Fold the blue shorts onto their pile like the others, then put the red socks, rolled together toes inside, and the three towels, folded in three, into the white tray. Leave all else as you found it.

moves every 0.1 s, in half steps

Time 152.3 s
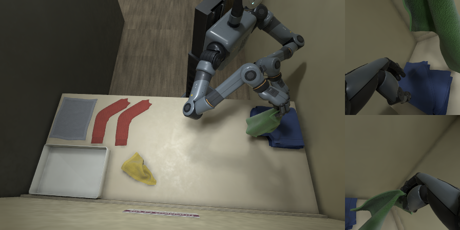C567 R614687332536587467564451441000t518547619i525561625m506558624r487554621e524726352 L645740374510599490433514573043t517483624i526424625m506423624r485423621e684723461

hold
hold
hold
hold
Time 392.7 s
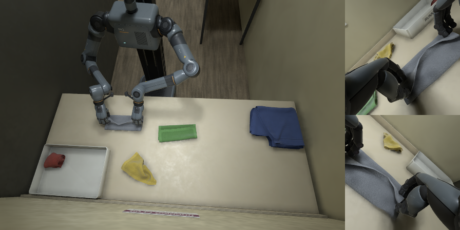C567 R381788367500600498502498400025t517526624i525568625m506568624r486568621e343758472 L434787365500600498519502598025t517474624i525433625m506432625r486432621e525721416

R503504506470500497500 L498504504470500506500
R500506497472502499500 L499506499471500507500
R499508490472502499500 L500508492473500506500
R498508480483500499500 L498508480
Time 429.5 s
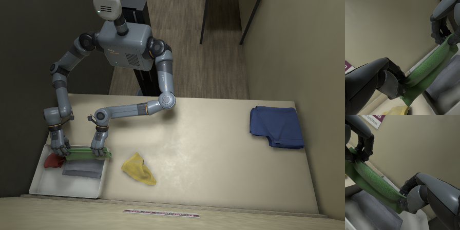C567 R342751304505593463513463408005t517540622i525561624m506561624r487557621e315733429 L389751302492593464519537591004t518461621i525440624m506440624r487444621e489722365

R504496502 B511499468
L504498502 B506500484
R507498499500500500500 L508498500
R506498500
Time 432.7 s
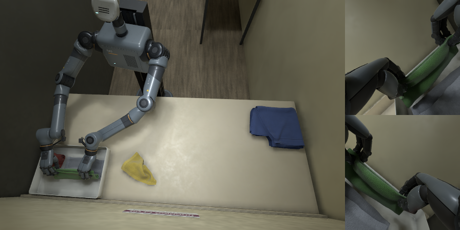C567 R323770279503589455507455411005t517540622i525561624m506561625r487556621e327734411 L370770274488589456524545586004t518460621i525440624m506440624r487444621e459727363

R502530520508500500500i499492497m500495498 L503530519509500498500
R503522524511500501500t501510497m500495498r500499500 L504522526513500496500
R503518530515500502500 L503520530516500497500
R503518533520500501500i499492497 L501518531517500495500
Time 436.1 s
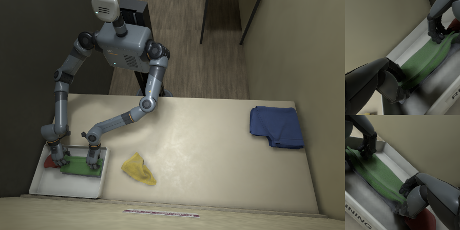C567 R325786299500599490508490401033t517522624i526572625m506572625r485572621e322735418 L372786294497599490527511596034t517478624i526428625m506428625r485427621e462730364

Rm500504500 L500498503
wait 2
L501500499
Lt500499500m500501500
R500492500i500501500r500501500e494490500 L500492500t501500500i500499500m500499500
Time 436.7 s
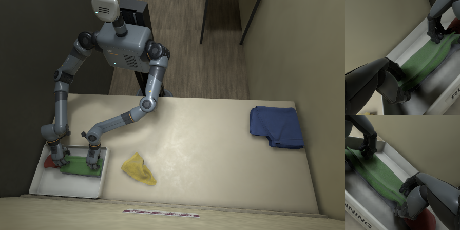C567 R325786299500599490508490401040t517518624i526575625m506575625r485575621e322735418 L372786294497599490527511596040t516481624i526425625m506425625r485425621e462730364

R501480501i500500501r500501500 L500480500i500500499m500501500
R501464501t500499500i500501500m500501500r500501500 L501466501t500502500i500499500m500499500r500499500e508482490
R501452501t499500500 L501454501t500501500e511476488
R501444504t500498500i500502500m500502500r500502500 L501446504t500502500i500498500m500497500r500498500
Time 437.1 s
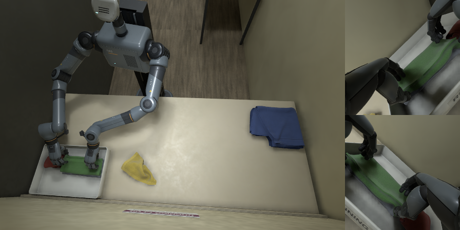C567 R325779299500599489508489401041t517518624i526575625m506576625r485576621e320732418 L372779294497599490527511596041t517482624i526424625m506425625r485424621e463726362

R504446510499500499500t500499500i500501500m500501500r500501500 L504446510499500501500t499500500i500499500m500499500r500499500
R507454520497500500500t500498500i500502500m500502500r500502500 L512454519496500501500t500502500i500498500m500498500r500498500
R517464533496500501500t500499500i500500499m500500499r500499500 L522464531494500500500t500501500i500499500m500500499r500500499
R523474541494500500500t500498500i500502500m500502500r500502500 L530474540t500502500i500499500m500499500r500498500
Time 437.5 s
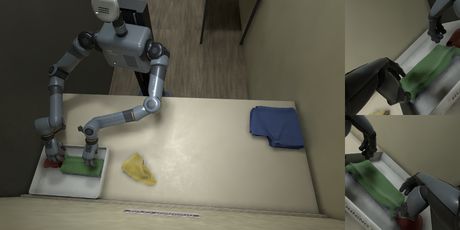C567 R327769303500599487508487401044t517516624i526577625m506577624r485577621e316730423 L375769298497599487527514595044t517483624i526423625m506423625r485423621e470725360

R523482544494500500500t500499500i500501500m500501500r500501500 L533482543497500500500t500501500r500499500
R525488545t500499500i500502500m500502500r500502500 L533488543496500501500t500502500i500499500m500498500r500498500e548502500
R525492545497500500500t500499500m500501500 L533494543t500501500m500499500
R521496538 L529496538499500499500
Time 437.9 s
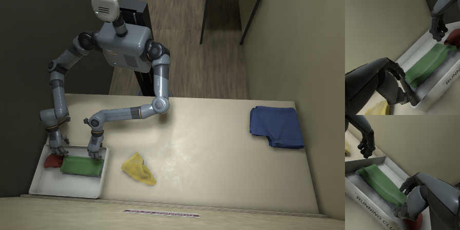C567 R332765313500599483507484402047t517515624i526579624m506579624r485579621e311732433 L382766307496599484527517595047t517485624i526422625m506421625r485421621e481725360

R517498528 L522498531499500499500
R510498518500500500500 L513498518
hold
hold
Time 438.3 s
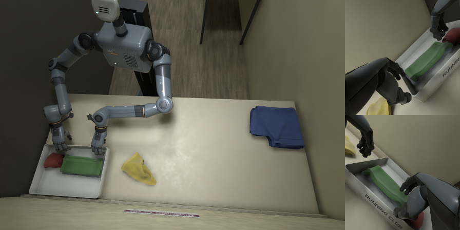C567 R335765317500599483507483402048t516515624i526579624m506579624r485579621e310733436 L386765312496598483527517595047t517485624i526422625m506421625r485421621e485726361

hold
hold
hold
hold
L499500501
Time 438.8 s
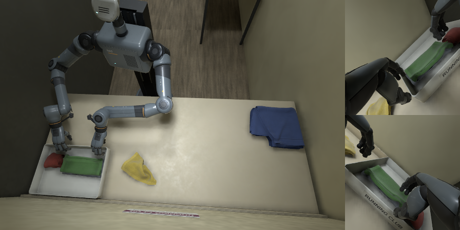C567 R335765317500599483507483402048t516515624i526579624m506579624r485579621e310733436 L386765312496599483527517595047t517485624i526422625m506421625r485421621e485726360

hold
hold
R503500500 L503500500
R510500499500498500500 L514500501499502501500
R520498498499494499500 L528500501r500501500
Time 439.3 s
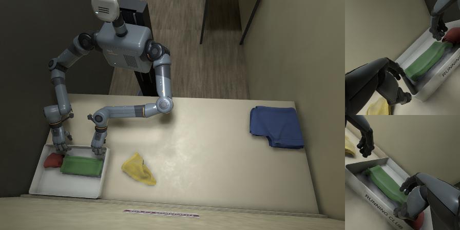C567 R336765317500599483508483402048t516515624i526579624m506579624r485579621e311733436 L387765312496598483527518595047t517485624i526422625m506421625r485421621e486727361

R534496496499490499500 L547500501499502501500
R546496494497488500500 L561500502496504501500
R550496493497488500500 L566500502494504503500e570492515
R551496494499488499500 L565502503496504501500t500499500
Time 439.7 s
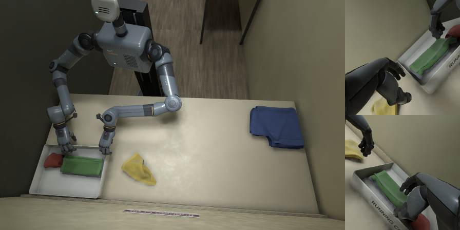C567 R344765315502598482516482403048t516515624i526579624m506579624r485579621e312734433 L399765312494598480529521593047t517485624i526422625m506421625r485421621e499726363

R553498493499486499500 L564502502497504503500i500501500m500501500
R553498490497486500500 L564502502497506503500r500501500
R556498490499486499500 L564504502496506501500m500501500
R559500490499486499500e514500477 L562504503494506503500t500499500
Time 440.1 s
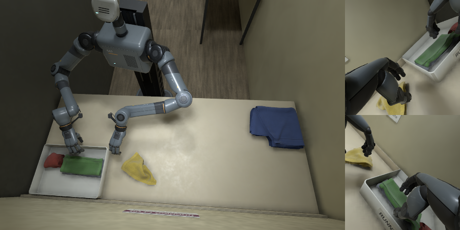C567 R356764313505598481526481405048t516515624i526579624m506579624r485579621e315735428 L413766312492597477533524591046t517484624i526422625m506422625r485422621e513724369

R560500489497484497500 L559504503494504503500m500501500
R560500489499484499500 L557504500494504503500r500501500
R559500485497484500500 L550506501494506503500i500501500e547478531
R559502482496484498500 L545506502494506503500i500501500
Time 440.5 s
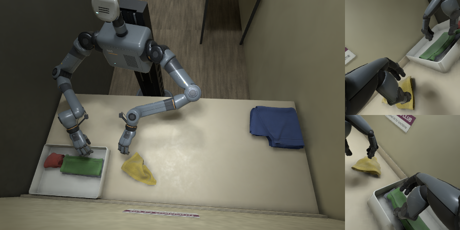C567 R370764310508598480537479409048t516515624i526579624m506579624r485579621e319735422 L425767312489596473536529589045t517484624i526423625m506423625r485423621e525721376

R559502479497484497500 L543508499493506504500t500496500i500502500m500501500
R558504478499484499500 L538508501493506504500t500499500i500501500
R558502475499486499500 L537508502493506504500
R557504473497486497500 L535508500493506504500r500501500
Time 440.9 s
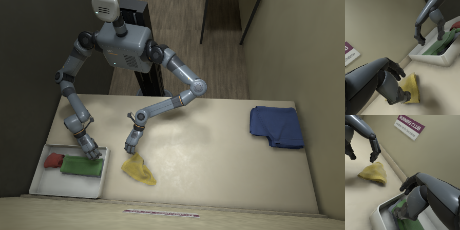C567 R381765305511597480546477414048t516515624i526579624m506579624r485579621e325736414 L432768312485594469539535586042t517482624i526424625m506424625r485423621e533718383

R555506472496486498500 L534510499494504503500
R554506470496486498500 L533510500494504503500t500499500
R554508470497484497500 L530510500493506504500
R553510469499484499500 L531512499491506505500r500501500
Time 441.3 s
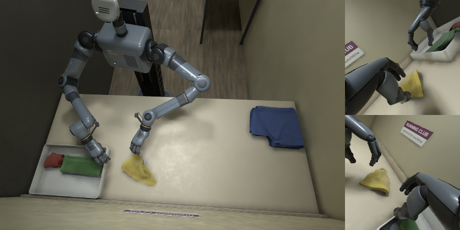C567 R395767298515597480556475421048t516515624i526579624m506579624r485579621e333735406 L440770311481591464541541582042t517482624i526424625m506424625r485424621e538717389

R551512467497484500500 L531514502491506505500i500501500m500501500
R550514466496484498500 L533516500491506505500
R544522465494484497500 L531518502491508505500
R538532468496488496500 L530522503490508504500
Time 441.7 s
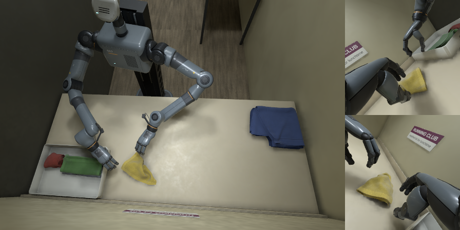C567 R406770290519596480566473430048t516515624i526579624m506579624r485579621e344732398 L447773311476588459544548576041t517482624i526425625m506425625r485425621e542719396

R528544475496494496500 L523522501493506504500e508524530
R518552481 L518520500494504503500e503526524
R508546488496500498500 L511514501496504504500e502522520
R503534492 L506512503e499520514
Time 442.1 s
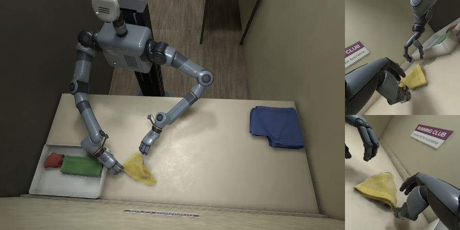C567 R410781286521595478567470432048t516515624i526579624m506579624r485579621e353733395 L451778311472585456545552572041t517482624i526425625m506425625r485425621e543724402

R499518496 L503506500499502501500
R501504499
hold
L501500501
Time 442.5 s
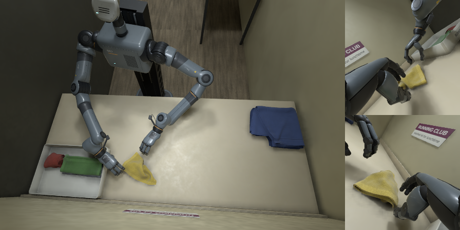C567 R411783285522595478567469432048t516515624i526579624m506579624r485579621e355734395 L452779311471585455546553571041t517482624i526425625m506425625r485425621e543726404

hold
hold
R501502504499500499500
R504504507496498496500i500499500m500499500
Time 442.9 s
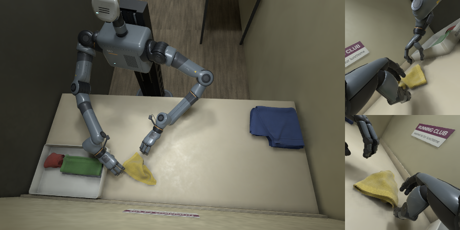C567 R411783286522595477567469433048t516515624i526579624m506579624r485579621e355734395 L452779311471585455546553571041t517482624i526425625m506425625r485425621e543726404

R508506509493496493500
R514508509491496490500t500501500i500498500r500499500
R515512505489496488500t501505500
R514514501489496488500t500502500m500499500r500498500
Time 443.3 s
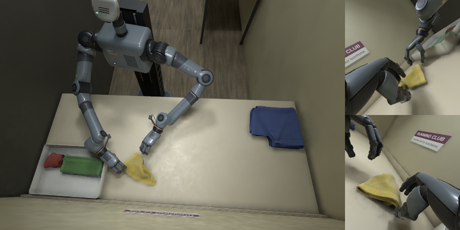C567 R414785287529592472566460437045t517516624i526578624m506578624r485578621e354738397 L452779311471585455546553571041t517482624i526425625m506425625r485425621e543726404

R509510495491500490500t500503500i500498500r500499500
R503508494493500493500t500499500i500499500
R502502496
Ri500501500
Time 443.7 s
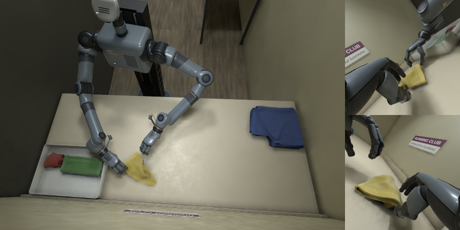C567 R415787286534588468564453440043t517517624i526576624m506577624r485577621e357740398 L452779311471585455546553571041t517482624i526425625m506425625r485425621e543726404

hold
hold
R500498500
R501496499
R504494496
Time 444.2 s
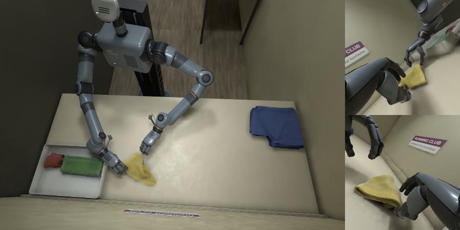C567 R415786286534588468565453440044t517517624i526577624m506577624r485577621e357739398 L452779311471585455546553571041t517482624i526425625m506425625r485425621e543726404

R507494496500502500500
R507496496
R506498495
R507500493
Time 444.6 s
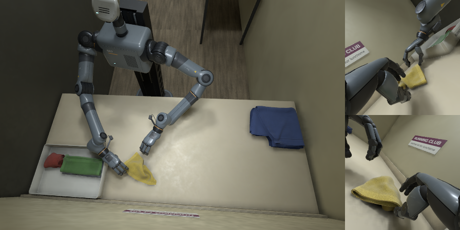C567 R417785284534588467564453439044t517517624i526577624m506577624r485577621e358738397 L452779311471585455546553571041t517482624i526425625m506425625r485425621e543726404

R507498493
R507496493
R507494493
R506496495
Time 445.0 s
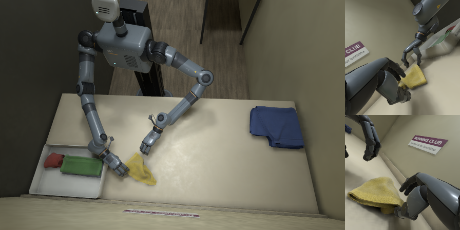C567 R419785283534588467564453439044t517517624i526577624m506577624r485577621e361737395 L452779311471585455546553571041t517482624i526425625m506425625r485425621e543726404

R506496495r500499500
R506494495501500501500i500499500m500499500
R506494495i500500501m500500501r500498500
R507496496501500501500t500505500i500498500m500499500r500495500
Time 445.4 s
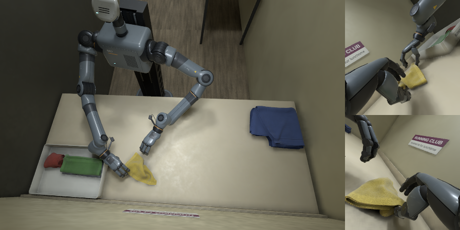C567 R420784282534589468564454439044t517517624i526577625m506577625r485576621e363735394 L452779311471585455546553571041t517482624i526425625m506425625r485425621e543726404

R504498496t500501500i500499500r500499500
R501498499501500501500r500501500
hold
hold
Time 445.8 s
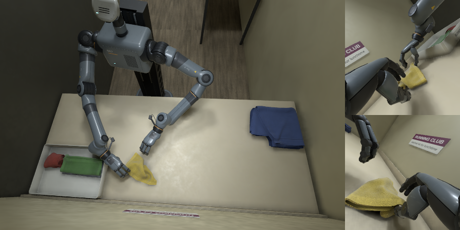C567 R420783281533589469565455439042t517518624i526576625m506576624r485576621e364734393 L452779311471585455546553571041t517482624i526425625m506425625r485425621e543726404

R500500500
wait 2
R499500501
R496502504499500499500t500499500i500501500r500501500
R493502507
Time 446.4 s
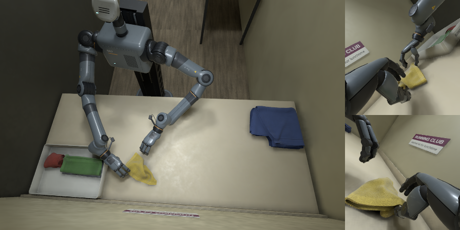C567 R420784282533589469565454439042t517518624i526576625m506576624r485576621e363735394 L452779311471585455546553571041t517482624i526425625m506425625r485425621e543726404

R491502508499500499500m500501500r500501500
R490504509499498499500
R488504508
R490502509500500497500
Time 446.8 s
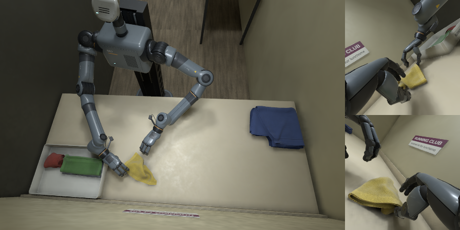C567 R418784283534588468565453440044t517517624i526577625m506577624r485577621e360737395 L452779311471585455546553571041t517482624i526425625m506425625r485425621e543726404

R491504511
R493502507
R496500504
hold
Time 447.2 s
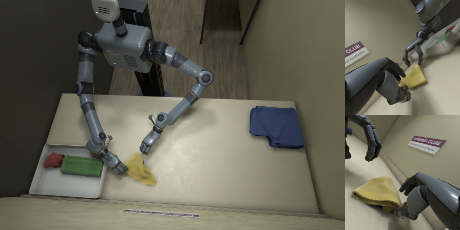C567 R416785285535588468564453439044t517517624i526577625m506577624r485577621e358739397 L452779311471585455546553571041t517482624i526425625m506425625r485425621e543726404

hold
R499500501
hold
hold
